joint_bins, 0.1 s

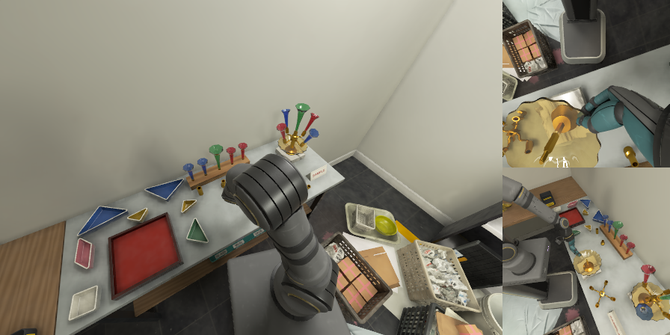R joints -50 21 -25 132 146 -29 106, 401 55 115, 56 -69 -46, -34 32 -89, 0, tips 13 36 104, 18 45 105, 3 45 105. Torso joints 579. Camera 37 182 768, 63 -16 -76, -21 -98 3

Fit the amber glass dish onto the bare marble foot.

136 133 136 127 123 131 133 0 126 122 134 129 132 132 128 130 129 128
